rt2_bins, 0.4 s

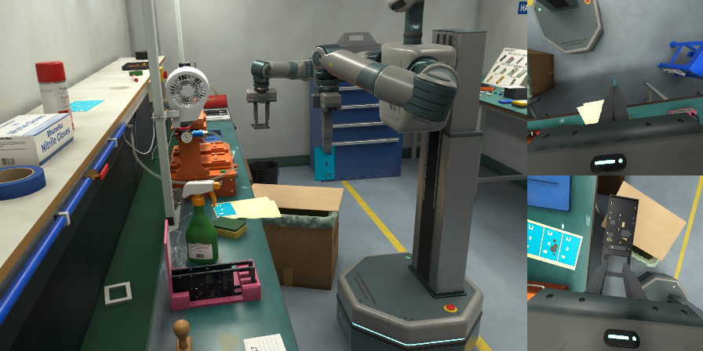R 550 -436 133, 1 -18 -98, -100 0 -1, 35. L 444 337 238, 0 1 -100, 1 100 1, 0. Base. Camera 780 1656 632, -10 -94 -33, -99 12 -3

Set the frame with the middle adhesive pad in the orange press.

0 112 170 164 180 128 128 170 134 112 129 128 128 128 253 128 128 128
